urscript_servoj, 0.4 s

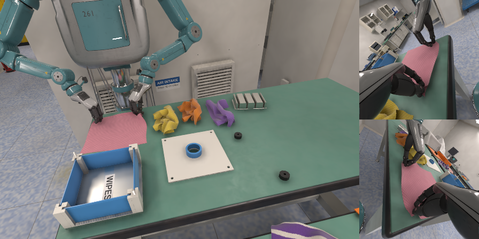R joints 25 44 -78 109 9 -40 38, 299 -107 15, 0 0 -100, 70 71 0, 0, tips 15 44 125, 21 63 125, 4 55 126. L joints 8 35 -56 108 14 -46 16, 296 92 15, -1 1 -100, -71 70 1, 0, tips 16 -50 123, 23 -62 125, 4 -44 123. Torso joints 436. Base. Camera 1102 175 503, -81 10 -57, 18 98 -8
servoj([0.4350, 0.7613, -1.3674, 1.8948, 0.1561, -0.6944, 0.6584]) # right
rq_move(255) # right
set_thumb([0.015, 0.044, 0.125]) # right
set_index([0.021, 0.063, 0.125]) # right
set_middle([0.004, 0.055, 0.126]) # right
servoj([0.1315, 0.6093, -0.9736, 1.8894, 0.2409, -0.8081, 0.2781]) # left
rq_move(255) # left
set_thumb([0.016, -0.050, 0.123]) # left
set_index([0.023, -0.062, 0.125]) # left
set_middle([0.004, -0.044, 0.123]) # left
set_torso([0.436])
set_base([0.000, 0.000, 0.0000])

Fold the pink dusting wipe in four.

servoj([0.4313, 0.7613, -1.3672, 1.8859, 0.1528, -0.6870, 0.6589]) # right
set_thumb([0.019, 0.078, 0.108]) # right
set_index([0.020, 0.039, 0.116]) # right
set_middle([0.005, 0.040, 0.119]) # right
servoj([0.1304, 0.6098, -0.9748, 1.8820, 0.2420, -0.8052, 0.2770]) # left
set_thumb([0.019, -0.079, 0.108]) # left
set_index([0.020, -0.040, 0.116]) # left
set_middle([0.005, -0.037, 0.119]) # left
